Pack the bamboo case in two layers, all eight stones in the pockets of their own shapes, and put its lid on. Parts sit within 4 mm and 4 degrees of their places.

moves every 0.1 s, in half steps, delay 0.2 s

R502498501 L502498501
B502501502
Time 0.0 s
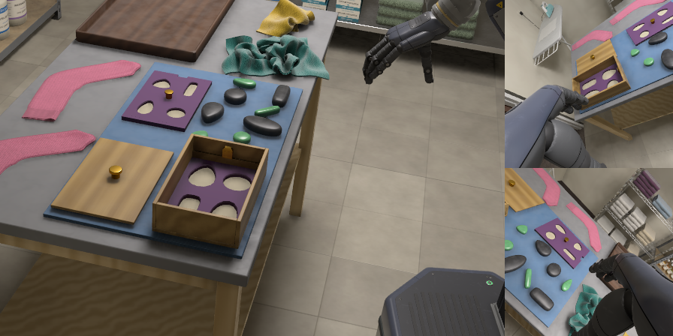C535 R553672700500600500400500500096t515488623i521606624m504606625r487607622l472604602e631677709 L583669590500600500600500500096t515512623i521394624m504394625r487393622l472396602e650665542

B508503506
B517507512
B525510517
B533514523
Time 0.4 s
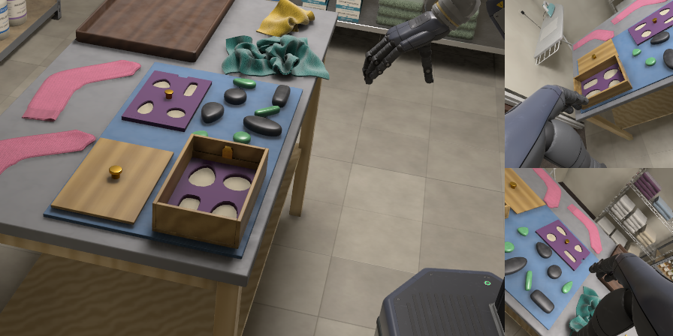C535 R549671697500600500400500498096t515488623i521606624m504606625r487607622l472604602e626677706 L582668587500600500600500502096t515512623i521394624m504394625r487393622l472396602e648664540

B539516528
B544519532
B548521534
B551522537
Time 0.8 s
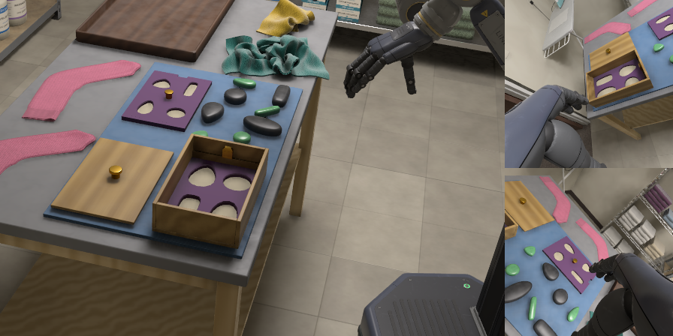C535 R528672677500600500401500490096t515488623i521606624m504606625r487607622l472604602e605677694 L569669571500600500599500510096t515512623i521394624m504394625r487393622l472396602e641664530

B553523538
B554523539
B553523538
B551522537
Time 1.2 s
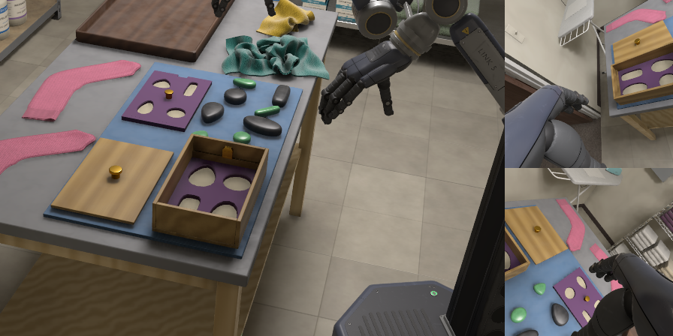C535 R502672648500600500402500479096t515488623i521606624m504606625r487607622l472604602e577677673 L556669547500600500598500522096t515512623i521394624m504394625r487393622l472396602e632664514

B548521535
B544519532
B538516527
R505498504 L505498504 B531513522
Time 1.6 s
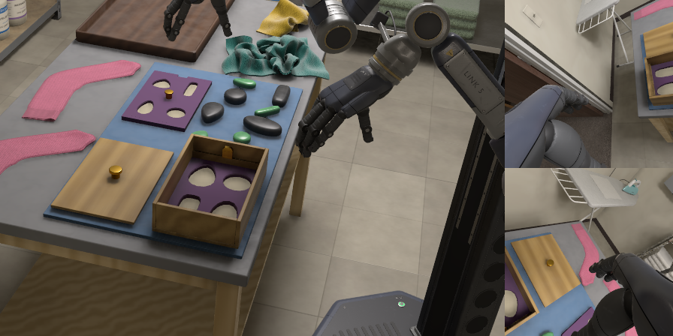C535 R482672618500600500405500468096t515488623i521606624m504606625r487607622l472604602e553677651 L546669523500600500595500532096t515512623i521394624m504394625r487393622l472396602e625665499

B524510517
B517507512
B508503506
hold
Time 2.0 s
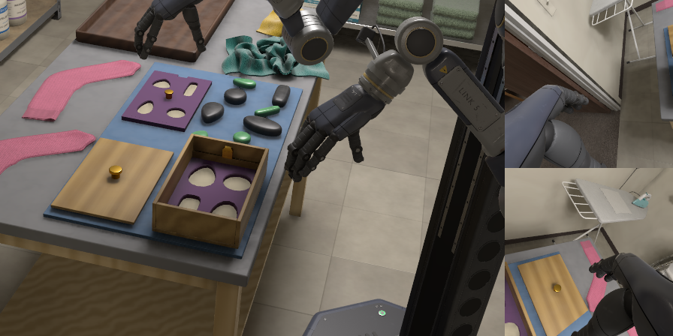C535 R473672601500600500407500463096t515488623i521606624m504606625r487607622l472604602e542677639 L542669510500600500593500537096t515512623i521394624m504394625r487393622l472396602e622665491

hold
hold
hold
hold
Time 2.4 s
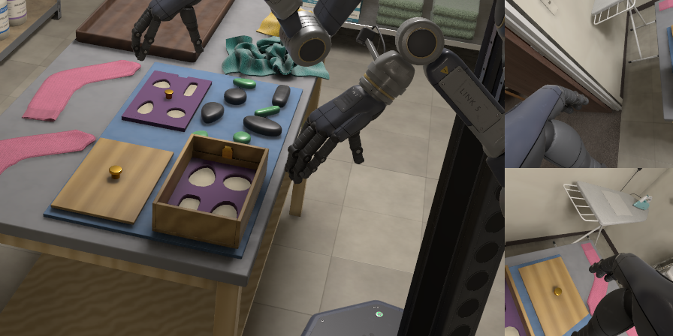C535 R473671602500600500407500463096t515488623i521606624m504606625r487607622l472604602e542677639 L543669511500600500593500537096t515512623i521394624m504394625r487393622l472396602e622665491

hold
hold
hold
hold
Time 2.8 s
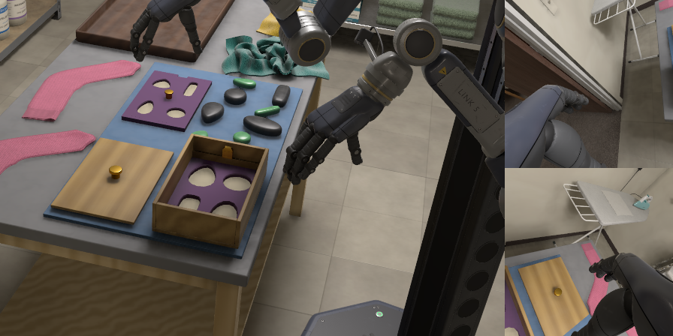C535 R472672601500600500407500463096t515488623i521606624m504606625r487607622l472604602e542677638 L542669510500600500593500537096t515512623i521394624m504394625r487393622l472396602e622665491

hold
Rm500498500
Ri498500500m500481499r500489501l500498501
Ri496500500m500456485r500458494l502476507
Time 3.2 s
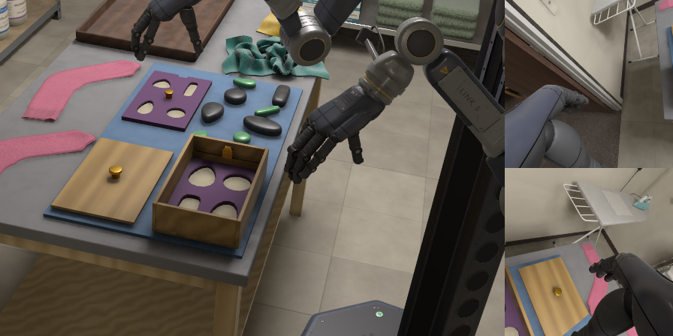C535 R473672601500600500407500463096t515488623i521606624m504606625r487607622l472604602e542677638 L542669510500600500593500537096t515512623i521394624m504394625r487393622l472396602e622665491

Ri495500500m502445462r502437467l506446496
Rm502459456r503450448l507439468
Ri498500500m502483469r502477457l505462455
Rl501489465
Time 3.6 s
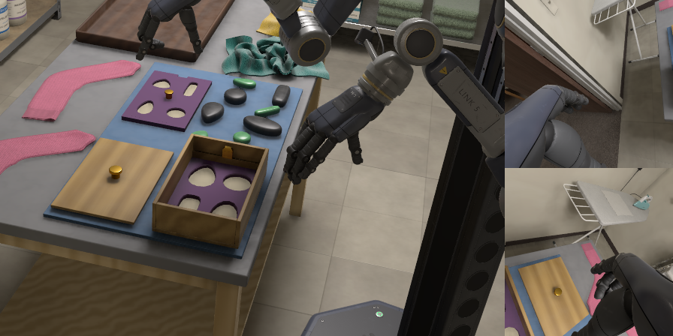C535 R473672601500600500407500463073t515488623i516605624m505548591r489543591l477549597e542677638 L542669510500600500593500537096t515512623i521394624m504394625r487393622l472396602e622665491

Rm500499494l500500486
Rt500501500i500499500m500500496r500501495l500501494
R503504508500498500500t500509501i500491501m500500497 L506502496
R506512520500492500500t500513501i500489501 L513506486
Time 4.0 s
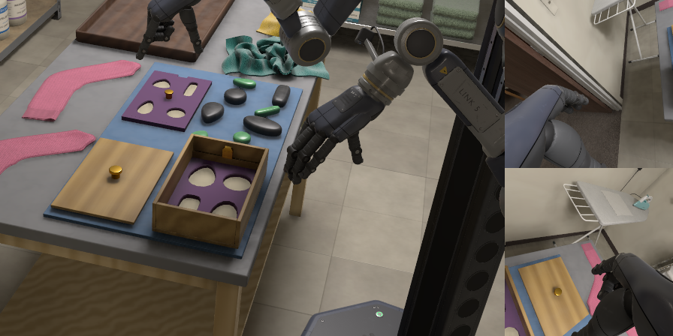C535 R473672601500600500407500463071t515488623i515605624m506544576r490539569l478538562e542677638 L542669510500600500593500537096t515512623i521394624m504394625r487393622l472396602e622665491

R509524537500486500500t500515501i500485501 L523512473
R512534554499480502500t500513500i500486500 L532518460
R516546571500474500500t500513500i500487500 L540524448
R518554581500468500500t500514500i500488500 L546528440e571518542
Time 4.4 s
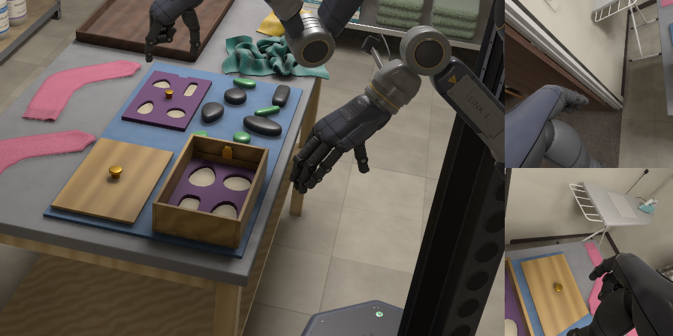C535 R474677609500600500411500454046t515505624i516588625m506544575r490540566l478539560e547680642 L547672504500600500593500537096t515512623i521394624m504394625r487393622l472396602e630667495

R518556585498466499500t500513500i500488500 L545528441e565514541
R517558587500466500500t500510500i500488500 L541524449e549510536
R517560587500466500500t500509500i500495500 L532520460e533508529
R517558587500466500500t500507500i500496500 L522514472e520504518
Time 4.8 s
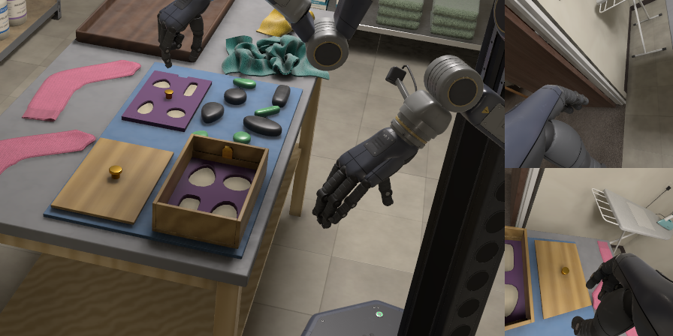C535 R478689627500600500425500433023t515520624i516572625m506544575r490540566l478539560e556684648 L556678492500600500593500537096t515512623i521394624m504394625r487393622l472396602e644671504

R517558587500466500500t500503500i499497500 L511506485e508502506
R515560586500466500500t500502499i500495499l501500499 L504500495e504502502
R516560585502466501500t501515496i502484496m500500497r500500497l501500498
R519560584502468501500t500506499i500495499m500500499r500500499l500500499
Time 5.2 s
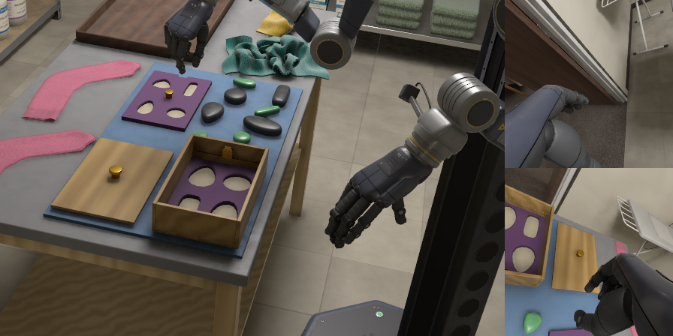C535 R481702645500600499445500417015t515526624i515568625m506544574r490540566l479539560e559684652 L559680487500600500593500537096t515512623i521394624m504394625r487393622l472396602e647671506

R519562584500468500500t501512497i501489497m500500497r500500498l500500498
R516564580500468500500t499492502i498508502m500500502r500500501l500500501
R514564570502472501500
R513562559502476501500m500500502
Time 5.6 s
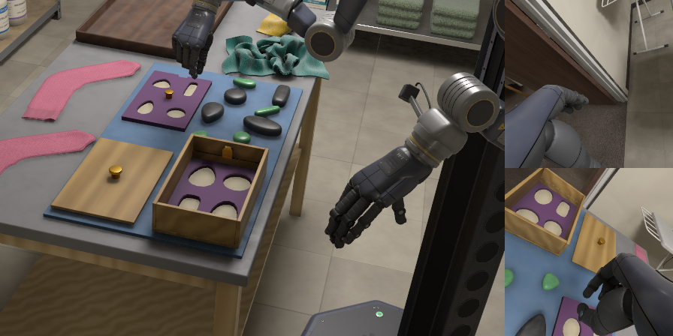C535 R485716663500600499466499406000t516536622i516558623m506544572r490540564l479539558e556682658 L559680488500600500593500537096t515512623i521394624m504394625r487393622l472396602e647671506

R509552542502484501500r500500501
R506538520502492501500
R503520508
R504506502500498500500
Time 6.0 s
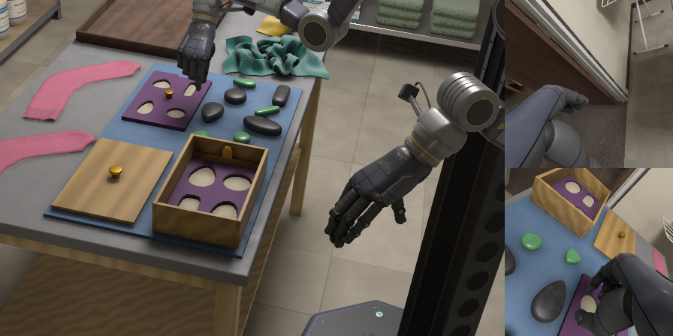C535 R486728673500600500478500402013t515527624i515566625m506544574r490540566l479539560e554680663 L558680488500600500593500537096t515512623i521394624m504394625r487393622l472396602e647671506

hold
hold
hold
hold
hold
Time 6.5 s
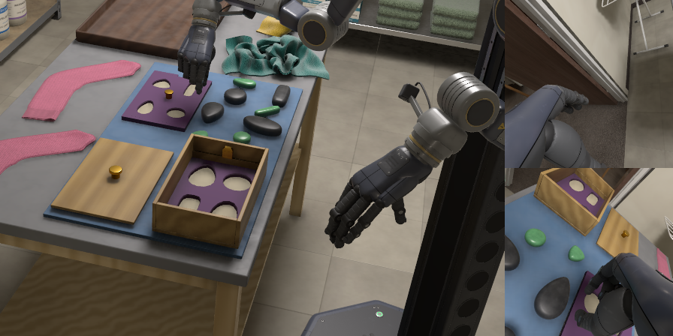C535 R487729673500600500479500402013t515527624i515566625m506544574r490540566l479539560e554680663 L558680488500600500593500537096t515512623i521394624m504394625r487393622l472396602e647671506

L504500500
hold
L504498502
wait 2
R504514500
R505532498500498500500
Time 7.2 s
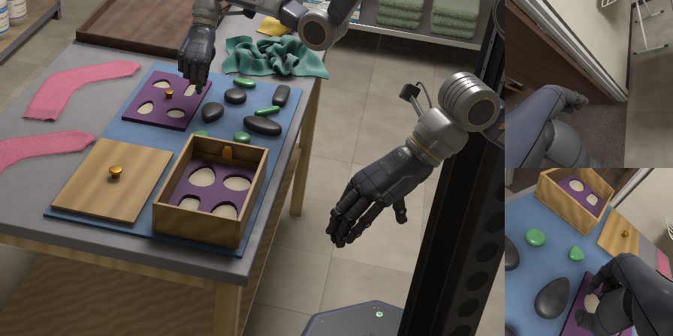C535 R487729673500600500479500402013t515527624i515566625m506544574r490540566l479539560e554680663 L559680488500600500593500537096t515512623i521394624m504394625r487393622l472396602e647671506

R503542497
R503542497502498501500
R503534499
R504522500
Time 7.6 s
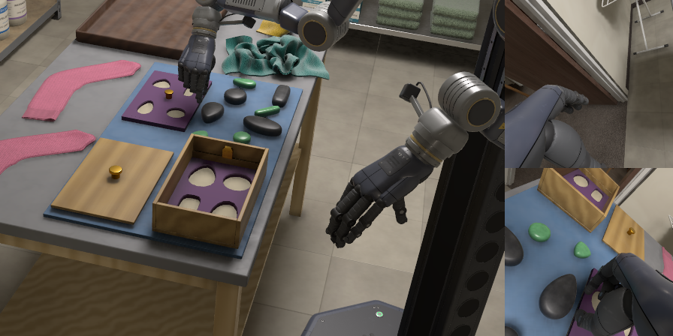C535 R487737672500600500480500402013t515527624i515566625m506544574r490540566l479539560e554680663 L559680488500600500593500537096t515512623i521394624m504394625r487393622l472396602e647671506

R510510498
R519502498
R521498497
R521498497
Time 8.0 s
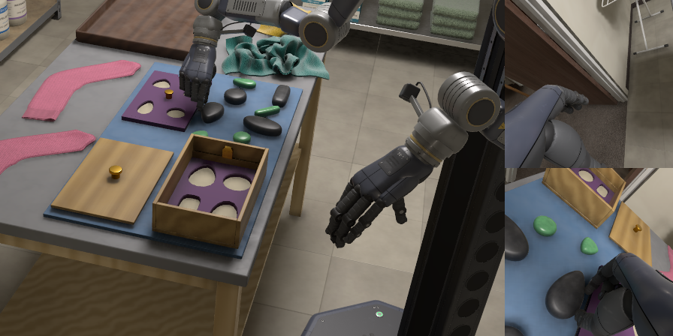C535 R489741672500600500481500402013t515527624i515567625m506544574r490540566l479539560e555681662 L559680488500600500593500537096t515512623i521394624m504394625r487393622l472396602e647671506

R514500498
R507498499t501500500
R504490500
R502478501
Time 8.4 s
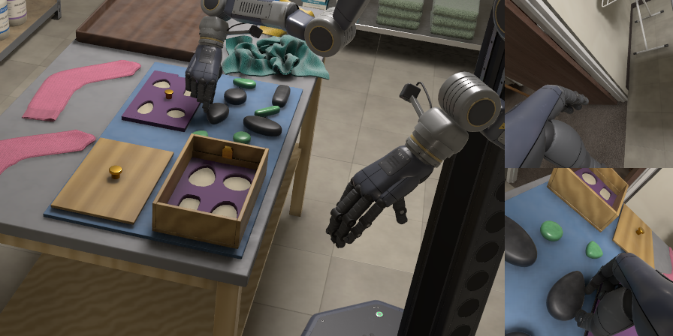C535 R492740671500600500481500402014t514527624i515567625m506544574r490540566l479539560e558682660 L559680488500600500593500537096t515512623i521394624m504394625r487393622l472396602e647671506

R499468502
R500460500
R502466501
R502476501
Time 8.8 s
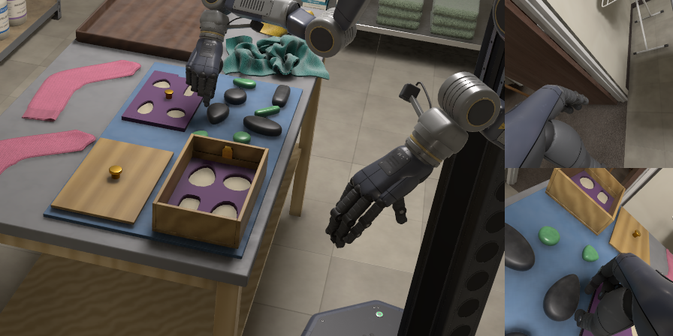C535 R492734672500600501481501402013t515527624i515567625m506544574r490540566l479539560e558682660 L559680488500600500593500537096t515512623i521394624m504394625r487393622l472396602e647671506

R502488501
hold
hold
R502500501500514500500t500495500i500505500
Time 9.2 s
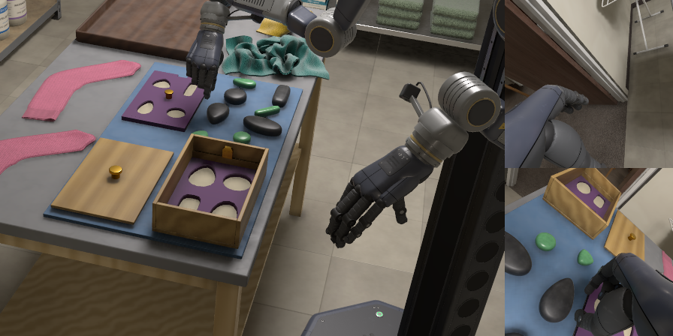C535 R492731672500600500481500402013t515527624i515567625m506544574r490540566l479539560e558682660 L559680488500600500593500537096t515512623i521394624m504394625r487393622l472396602e647671506

R504498500499528502500t500487500i500513500
R509498500499544502500t500481500i500520500
R511500501500554500500
R510500498500558500500t500491500
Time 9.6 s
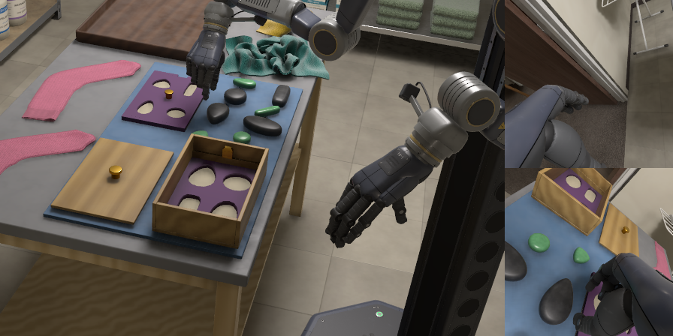C535 R492731671500600500462500408031t515515624i515579625m506544574r490540566l479539560e563684657 L559680488500600500593500537096t515512623i521394624m504394625r487393622l472396602e647671506

R510500498500560500500
R509500500500560500500
R509500500500558500500
R509500500500558500500
